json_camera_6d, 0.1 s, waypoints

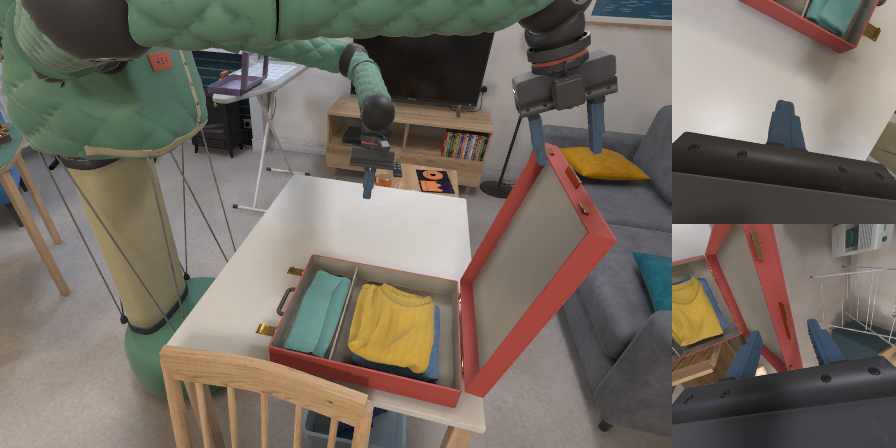R 335 -107 540, 36 82 44, 90 -19 -39, 57. L 83 -80 998, -10 95 28, -99 -11 1, 0. Base. Camera 668, 3 -82 -57
{"right": {"position": [0.335, -0.107, 0.540], "rotation": [0.240, -0.542, 0.806, 0.900, -0.186, -0.393], "gripper": 0.057}, "left": {"position": [0.083, -0.080, 0.998], "rotation": [-0.039, 0.282, -0.959, -0.994, -0.110, 0.008], "gripper": 0.000}, "base": [0.000, 0.000, 0.000]}

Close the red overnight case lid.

{"right": {"position": [0.352, -0.069, 0.562], "rotation": [0.252, -0.547, 0.798, 0.897, -0.177, -0.405], "gripper": 0.052}, "left": {"position": [0.084, -0.079, 0.999], "rotation": [-0.038, 0.282, -0.959, -0.994, -0.111, 0.007], "gripper": 0.000}, "base": [0.000, 0.000, 0.000]}
